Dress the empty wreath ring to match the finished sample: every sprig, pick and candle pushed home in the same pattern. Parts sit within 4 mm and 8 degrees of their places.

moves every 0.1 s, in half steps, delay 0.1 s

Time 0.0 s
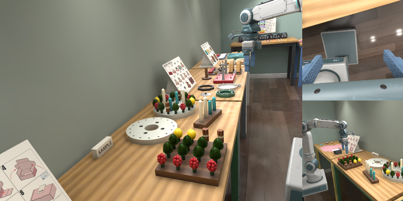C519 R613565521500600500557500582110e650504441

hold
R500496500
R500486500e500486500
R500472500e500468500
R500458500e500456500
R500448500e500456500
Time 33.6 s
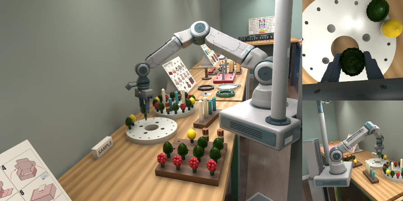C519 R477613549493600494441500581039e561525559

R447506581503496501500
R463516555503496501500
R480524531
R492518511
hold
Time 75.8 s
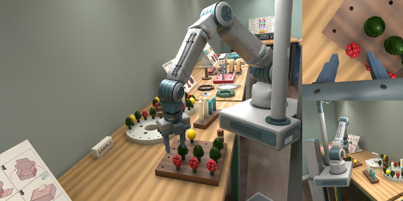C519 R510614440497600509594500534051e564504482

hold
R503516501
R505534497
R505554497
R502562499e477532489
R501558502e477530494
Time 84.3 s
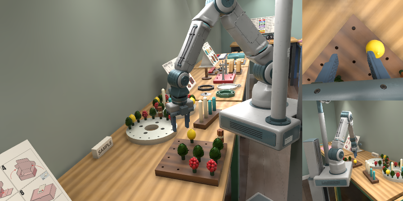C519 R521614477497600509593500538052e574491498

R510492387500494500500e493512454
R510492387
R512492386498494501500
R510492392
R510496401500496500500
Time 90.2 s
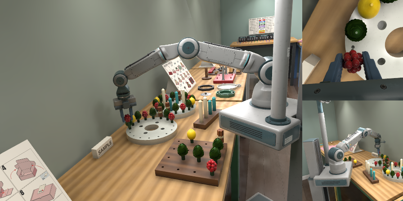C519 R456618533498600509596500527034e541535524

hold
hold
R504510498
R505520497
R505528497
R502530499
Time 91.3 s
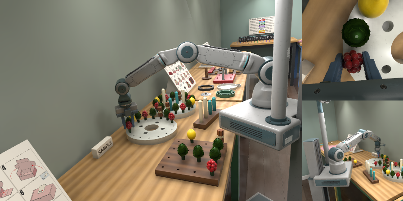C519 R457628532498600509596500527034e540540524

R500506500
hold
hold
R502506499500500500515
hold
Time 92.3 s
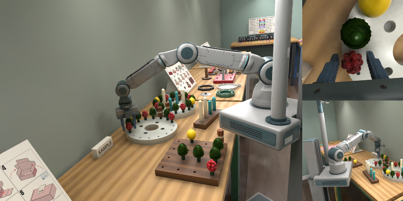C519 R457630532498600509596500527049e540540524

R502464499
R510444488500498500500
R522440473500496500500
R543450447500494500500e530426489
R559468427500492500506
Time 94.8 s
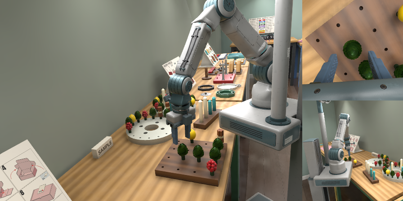C519 R518614455495600507582500558055e570495491

R497532499
R500550500
R500560500
R501556502
R502540499
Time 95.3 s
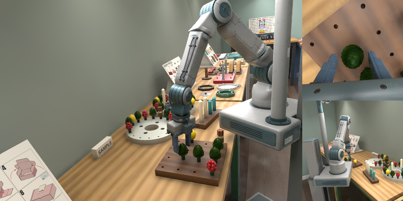C519 R517626455495600508582500558055e564502488

R502520499
hold
hold
R500500500500498500460
R501500502500498500460
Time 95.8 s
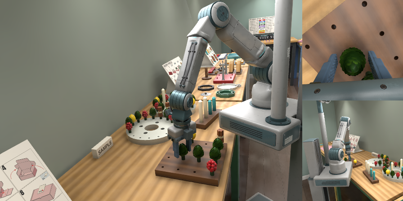C519 R517629455495600507581500558050e563503487

R501500502500500500460
R500498500500500500490
R500500500500500500490
R500500500500500500490
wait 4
R500480500
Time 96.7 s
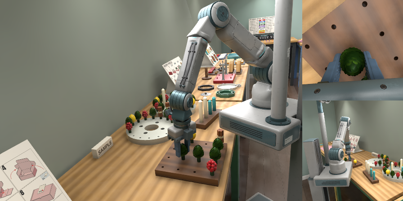C519 R517629455495600507581500558039e563503487

R498460501
R495440507
R485434519
R464446543
R442468567
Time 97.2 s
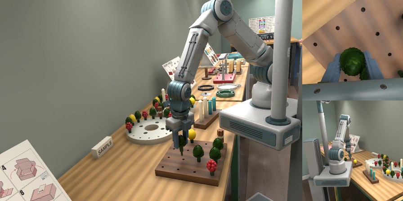C519 R515616458495600507581500558039e568497493

R428488584500498500500e476512555
R425496585
R427498586500498500500
R426498585
R426500585500498500500
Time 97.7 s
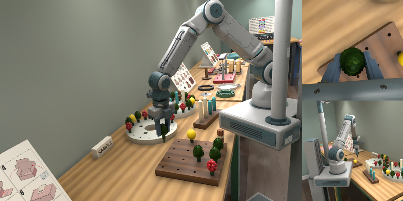C519 R497613480495600507580500559039e561502506

R426500585
R426498585501498502500
R426498585501498502500
R426498585
R427500586500498500500
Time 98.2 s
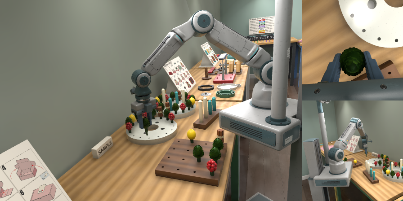C519 R477613502495600507579500561039e553512517

R430502583
R436506573
R456514550
R476524528501498502500
R492518511
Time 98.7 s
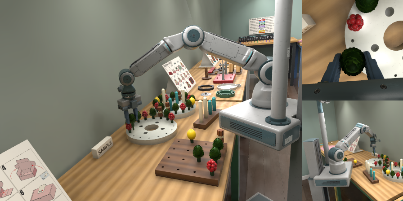C519 R462615520495600507579499561039e546525523

R497506504
hold
hold
R502510499
R503522501e496510509
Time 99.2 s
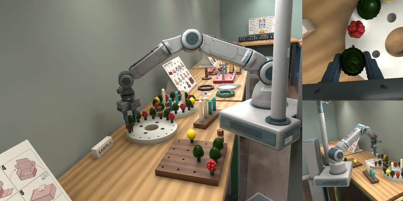C519 R462617521495600507578500562039e545526523

R503530501
R501532502
R500530500
R502530499
R502530499
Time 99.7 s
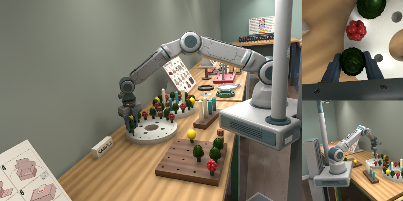C519 R462625521495600507578500562039e544529524

R500526500
R500514500
hold
hold
R500508500499500498515
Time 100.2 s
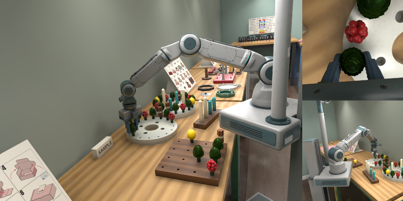C519 R462628521494600507579500562039e543531524

hold
hold
hold
hold
hold
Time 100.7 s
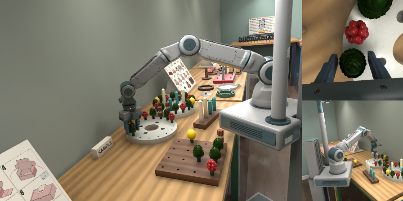C519 R462629521495600507579500562054e543532524

hold
R500480500
R502460499
R513440495
R528430488
R554438475
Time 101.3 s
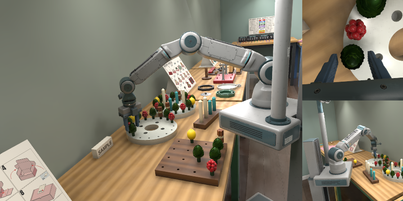C519 R463620521495600507579500562054e547523524

R582458463500502500487
R596480456
R602490453
R602496453
R602496453e552444483
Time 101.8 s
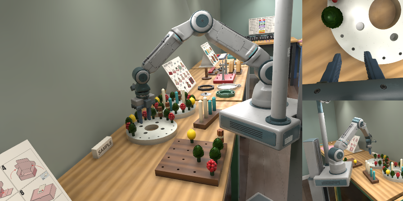C519 R486612510494600507579500561041e561503519

R602496453
R600496454
R602496453
R602498453
R602496453500502500500
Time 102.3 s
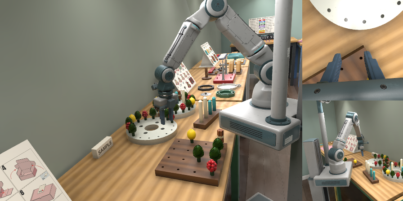C519 R512612497494600507579500561041e575490512

R600496454
R600496454
R600498454
R602498453499500498500
R600496454
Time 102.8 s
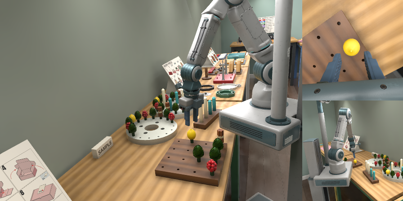C519 R539611484494600507580500561041e589482504

R596498456
R589502459
R565510469
R540516482
R519514493
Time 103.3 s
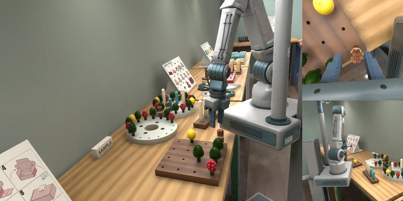C519 R560612474494600507579500561041e597479498

hold
hold
hold
hold
hold
R499502498
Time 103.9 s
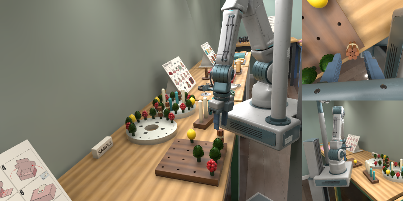C519 R561614473495600507579500561041e597479498

hold
hold
hold
R499510503
R499522503
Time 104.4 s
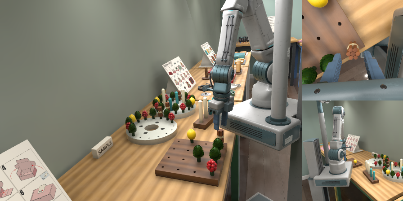C519 R561615473494600507580500561041e596479498

R499536503
R501544502
R501540502
R500530500e471516483
R500516500
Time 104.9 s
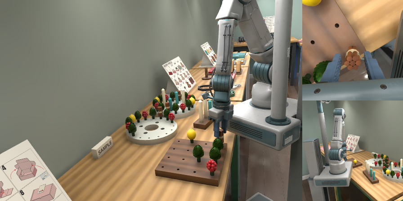C519 R561624474495600507579500561041e587484492

hold
hold
R500498500500500500460
hold
R500500500
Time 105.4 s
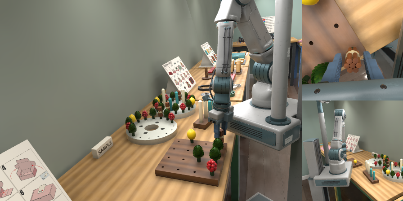C519 R561625474495600507579500561026e586485492

hold
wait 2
R500482500
R500458500
R498428501
R493410504500496500500
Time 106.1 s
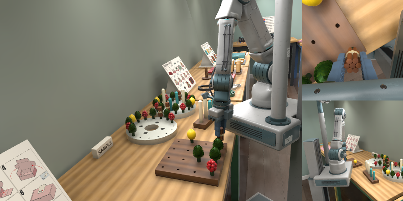C519 R561619474495600507580500561026e593480497

R474404511500494500500
R452412520500492500500
R426434531500490500500
R408460540500488500500
R397482544500488500500
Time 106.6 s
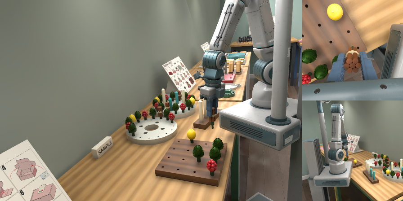C519 R549597479494600507575500566026e604476506

R393496545500486500500
R393502545500486500500
R396504546500486500500
R396506546501486502500
R395506545501486502500
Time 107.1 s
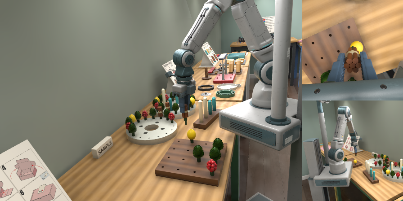C519 R522597491494600505566500575026e586483512

R395506545501486502500
R395506545501486502500
R397506545501488502500
R397506544500488500500
R397512544500488500500
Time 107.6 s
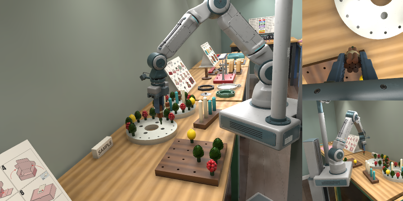C519 R494598503493600505557500582026e569495519

R398520543499490503500
R412538538499492503500
R430554531501492502500
R457558517
R483548506
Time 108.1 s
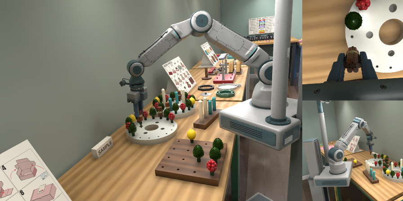C519 R471607513493600504549500587026e553513524

R498526501
hold
hold
hold
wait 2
R502498499
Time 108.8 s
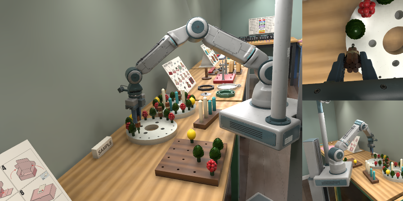C519 R470612514492600505549500587026e552514524

hold
hold
hold
R501512502
R501522502
R501530502
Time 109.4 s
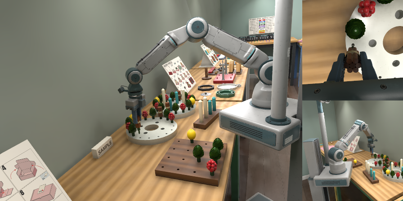C519 R471614514492600505549500587026e552515524

R503532501
R503532501
R500532500
R500530500
R502526499
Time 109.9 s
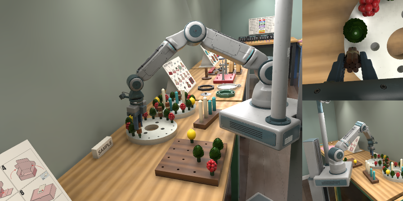C519 R471623514492600505549500587026e549519524

R502514499
hold
hold
R500508500499500498513
hold
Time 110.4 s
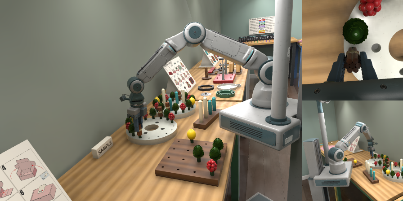C519 R471624514492600505549500587028e549520523

hold
hold
hold
R503498501
hold
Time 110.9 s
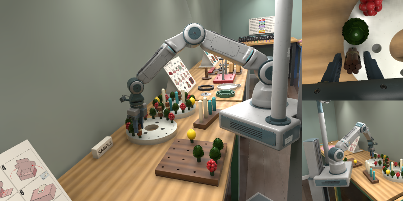C519 R471625514492600504549500587039e549520524

hold
hold
R500482500
R501460497
R510438488500496500500
R525432474500494500500
